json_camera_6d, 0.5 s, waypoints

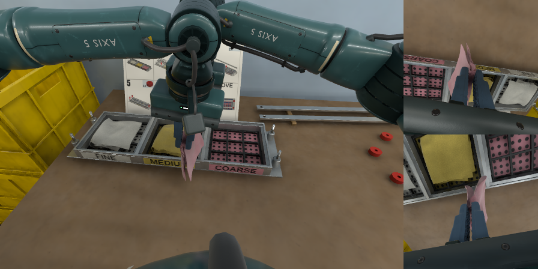R -24 -51 459, -12 72 69, 98 18 -1, 5. L -35 14 391, -13 67 73, -98 -19 -1, 9. Base. Head 6 43. Camera 465, 0 -73 -68
{"right": {"position": [-0.024, -0.051, 0.459], "rotation": [0.132, -0.673, 0.728, 0.984, 0.179, -0.013], "gripper": 0.005}, "left": {"position": [-0.035, 0.014, 0.391], "rotation": [-0.132, 0.721, -0.680, -0.983, -0.186, -0.007], "gripper": 0.009}, "base": [0.000, 0.000, 0.000], "head": [0.099, 0.751]}

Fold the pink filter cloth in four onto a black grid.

{"right": {"position": [-0.029, -0.077, 0.487], "rotation": [0.122, -0.678, 0.725, 0.971, 0.233, 0.056], "gripper": 0.007}, "left": {"position": [-0.040, -0.014, 0.419], "rotation": [-0.128, 0.748, -0.651, -0.971, -0.227, -0.071], "gripper": 0.005}, "base": [0.000, 0.000, 0.000], "head": [0.098, 0.751]}
